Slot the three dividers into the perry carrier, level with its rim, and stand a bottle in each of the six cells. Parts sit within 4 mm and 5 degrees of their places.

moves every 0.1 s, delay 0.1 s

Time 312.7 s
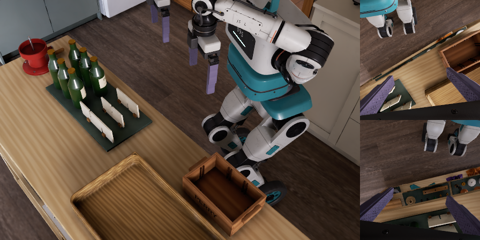C549 R477724561500600500535500406128e496668633 L514701469500600500536500407128e582652443

hold
R500498500 L500498500
R500492500e500492500 L500492500e500492500
R500484500e500483500 L500484500e500483500
R500478500e500479500 L500478500e500479500
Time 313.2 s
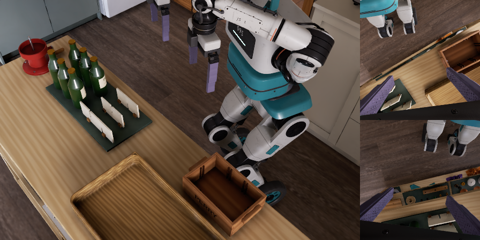C549 R477720561500600500535500406128e496664633 L514697469500600500536500407128e582648443

R500475500e500478499 L500475500e499479501
R500475500e501478499 L500476500e499479501
R500479500e500479500 L500479500e500480500
R500482500e500481500 L500481500e500480500
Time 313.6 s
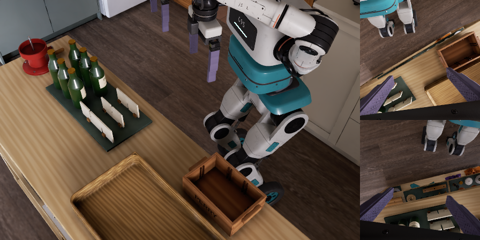C549 R477709561500600500535500406128e496655632 L514687469500600500536500407128e581639443

R500481500e500481500 L500481500e500480500
R500480500e500480500 L500480500e500480500
R500480500e500480500 L500480500e500480500
R500481500e500481500 L500481500e500480500
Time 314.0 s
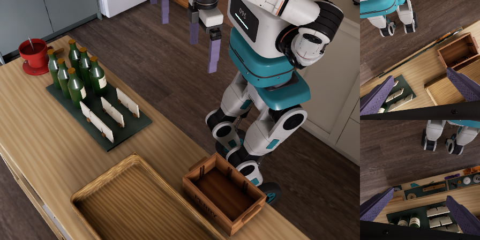C549 R477700561500600500535500406128e496646632 L514678469500600500536500407128e581630443

R500485500e499482501 L500485500e501481499
R500492500e499486501 L500491500e501486498
hold
hold
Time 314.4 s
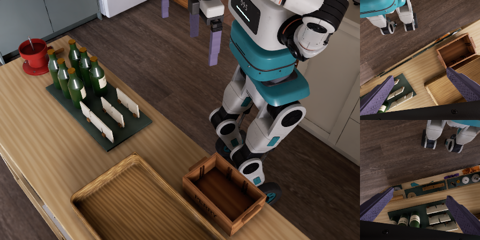C549 R477696561500600500535500406128e496640633 L514674469500600500536500407128e582624443

R500499500
hold
hold
B500500502
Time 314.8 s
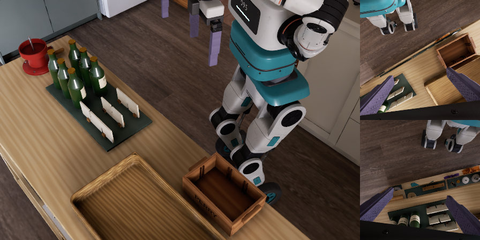C549 R477696561500600500535500406128e496640633 L514674469500600500536500407128e582625443

B501500509
B502500519
B502500529
R500500499 B503500538
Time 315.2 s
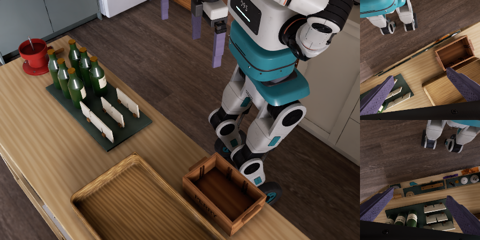C549 R476696555500600500540500408128e491640628 L517674465500600500541500409128e587624443

L501500500 B504500546
R500500499 L501500499 B504500554
B505500561
B506501567
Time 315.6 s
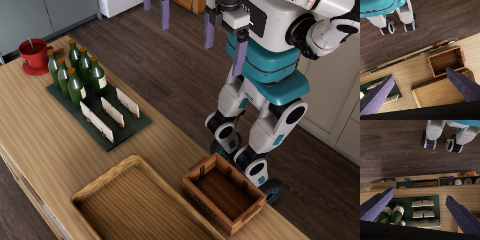C549 R475696536500600500555500416128e478640610 L531674454500600500555500416128e603625443

R500500499 B506501571
R500500499 B506500575
B506500577
B506501579
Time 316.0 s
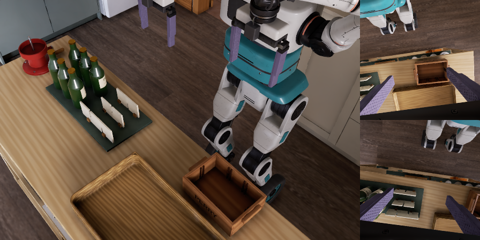C549 R479696510500600500572500431128e465640582 L552674443500600500572500431128e625625449

B506501579
B506500578
B506500575
B506500571
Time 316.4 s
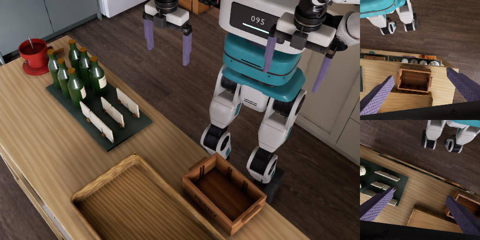C549 R490696484500600500587500450128e459640551 L577674437500600500587500450128e646625460

B506501566
B505501560
B504500553
B503500546
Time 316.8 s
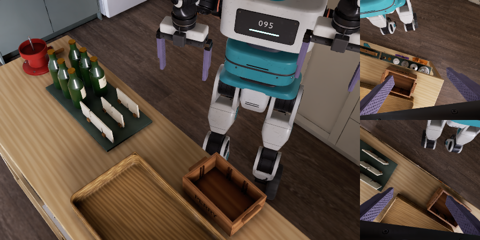C549 R503696466500600500595500467128e460640526 L597674436500600500595500468128e661625471

R499500501 B503500537
L499500500 B503500528
B502500518
B501500509
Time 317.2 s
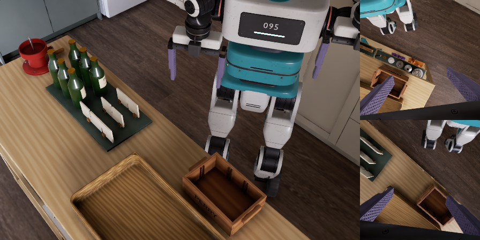C549 R510696458500600500597500476128e461640515 L606674437500600500597500476128e666625478

R499500501
hold
hold
hold
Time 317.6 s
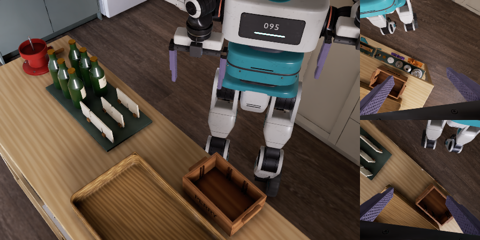C549 R510696458500600500597500476128e461640514 L606674437500600500597500477128e666625478

R496503502499504500460
R490508505499508500460
R483512508498512501460
R479515509498516501500
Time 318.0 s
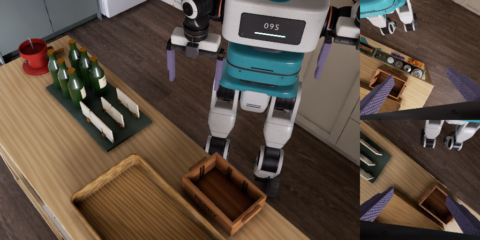C549 R505699460499600498594500466128e458642518 L607674437500600500597500477128e666625478

R478516510498517501500
R477517510497518502460
R477517510497518502460e488510521
R477516511498518502460e489510520
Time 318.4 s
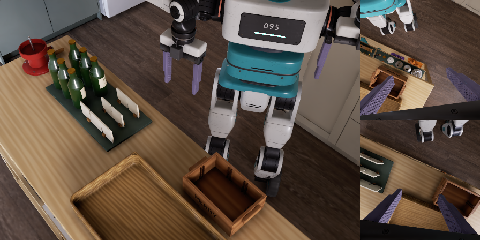C549 R495707464496600494581500442088e452648527 L607674437500600500597500477128e666625478

R476516511499518502460e489512518
R476517511498517502500e490513517
R477517511498517502468
R477516511499518503500
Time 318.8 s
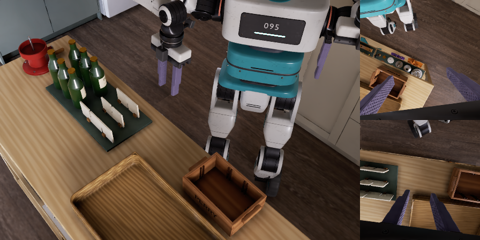C549 R485714469492599493562499422047e447654535 L607674437500600500597500477128e667624478

R476516511499518503500
R477517511499517503500
R477517512499518503500
R476516512499518503500
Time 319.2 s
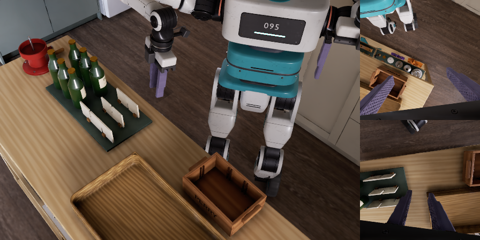C549 R475722474486599494538500408039e443661541 L607674437500600500597500477128e667624478

R476516511499517503500
R477517511499517503500
R477517512500518503500
R476516512500518503500
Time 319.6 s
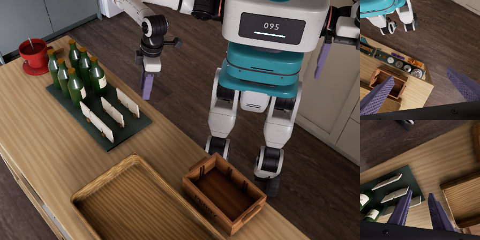C549 R464729479481598498512500401039e441669547 L607674437500600500597500477128e667624478

R476516512500518503500e497520511
R477516513500518503500e498520510
R477517513501518503500
R477516512501517504500
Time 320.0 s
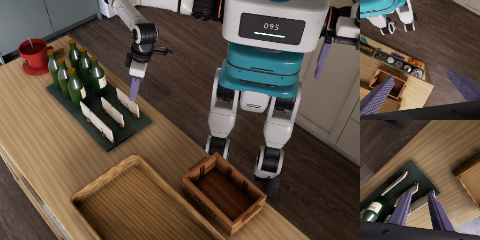C549 R453736485477597504484500401039e440677551 L607674437500600500597500477128e666625478

R477516512501517504500
R477516512501518503500
R477517513501518503500
R478517513501517503500
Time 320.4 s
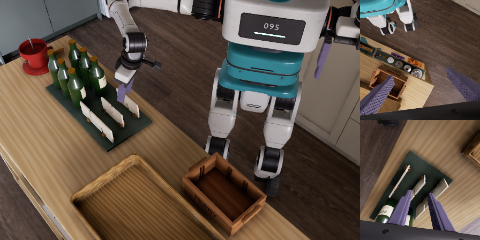C549 R443744490475596512458500409039e441680554 L607674437500600500597500477128e666625478

R478517513501517503500
R478517512501517503500
R479518512502517502500
R481518511502515502500
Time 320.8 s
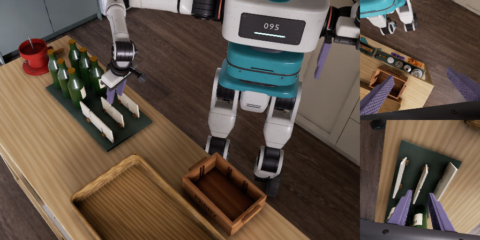C549 R433752496476595521436500423039e441682556 L607674437500600500597500477128e666625478

R486516508501511502500
R492513505500507501500
R496507503500503501500
R499502501
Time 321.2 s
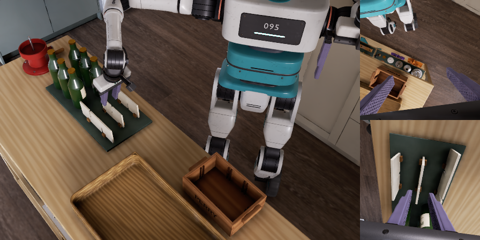C549 R429757498477594525427500432039e441683556 L607674437500600500597500477128e666625478

R500500499500500500500
hold
hold
R500509503
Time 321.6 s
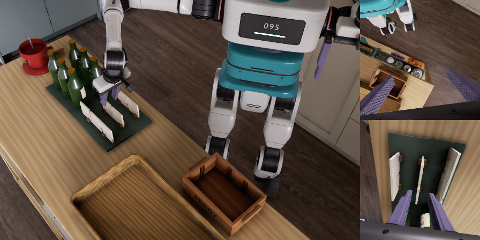C549 R429757498477594525427500432039e441683555 L607674437500600500597500477128e666625478

R499519507
R498527507
R498530504
R499526502
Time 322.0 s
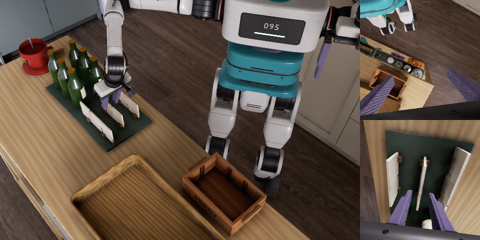C549 R428768501477594525427500432039e441684555 L607674437500600500597500477128e666625478

R499519501
R500510500
hold
hold
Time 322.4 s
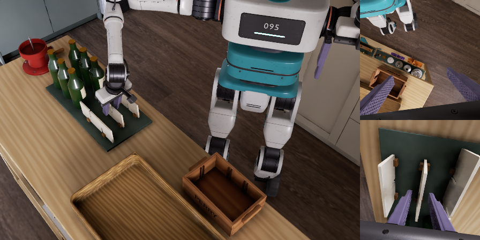C549 R428773501477594525427500432039e440684554 L607674437500600500597500477128e666625478

R500500500500500500460
hold
hold
hold
hold
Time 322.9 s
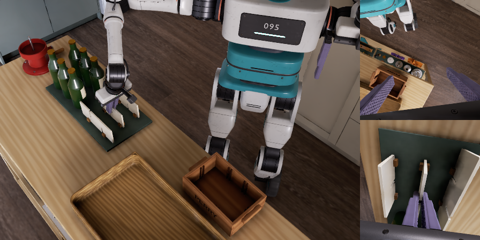C549 R428773501477594525427500432005e440684554 L607674437500600500597500477128e666625478

hold
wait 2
R500489500
R501476499
R505464495500498500500
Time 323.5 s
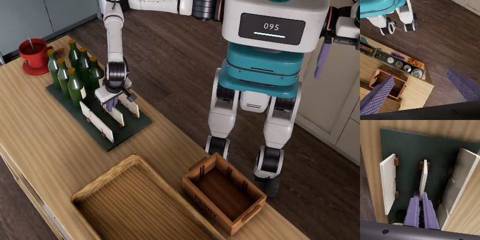C549 R428768500477594525427500432005e441684556 L607674437500600500597500477128e666625478

R511457490500495500500
R521461480501491500500
R530470472501488500500
R535481467501486500500e498487465
